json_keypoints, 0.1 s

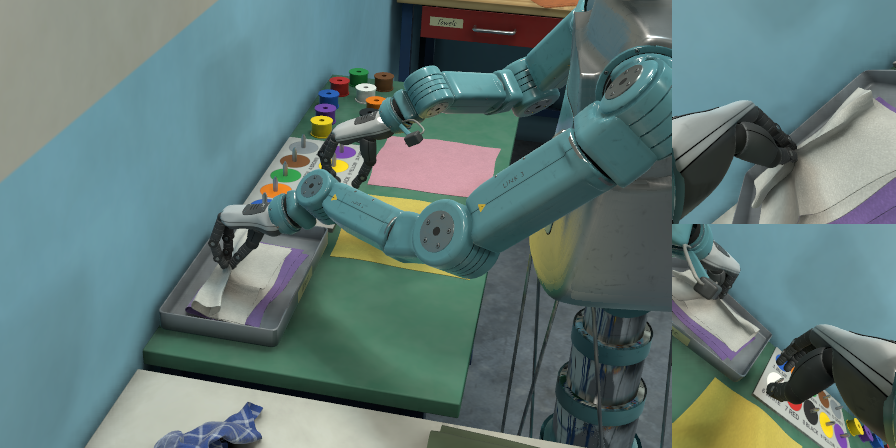R 477 -176 127, 18 -1 -98, 98 -5 18, 30, tips 15 24 124, 21 69 126, 4 70 125. L 635 22 57, 35 -2 -94, -94 5 -35, 0, tips 15 -38 126, 21 -49 125, 4 -48 125. Base. Camera 229 1361 917, 15 -86 -49, -98 -18 2
{"right": {"points": [454.7, -174.3, 245.2, 452.0, -174.4, 122.6, 501.5, -177.0, 131.8], "thumb": [14.8, 24.1, 124.4], "index": [21.1, 69.4, 125.8], "middle": [4.0, 69.6, 125.2]}, "left": {"points": [593.9, 24.4, 169.6, 625.9, 22.8, 53.5, 644.7, 21.9, 60.5], "thumb": [14.7, -37.9, 125.5], "index": [21.5, -49.3, 125.3], "middle": [3.6, -48.1, 125.3]}, "base": [0.0, 0.0, 0.000]}

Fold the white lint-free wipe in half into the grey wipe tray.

{"right": {"points": [454.9, -174.4, 245.2, 452.1, -174.5, 122.6, 501.8, -177.1, 131.9], "thumb": [14.9, 23.8, 124.5], "index": [21.1, 69.5, 125.8], "middle": [4.1, 69.0, 125.7]}, "left": {"points": [593.6, 23.9, 171.4, 629.3, 22.4, 56.4, 647.8, 21.4, 63.9], "thumb": [16.6, -54.7, 119.8], "index": [20.2, -40.5, 121.9], "middle": [4.4, -45.2, 123.4]}, "base": [0.0, -0.2, 0.000]}
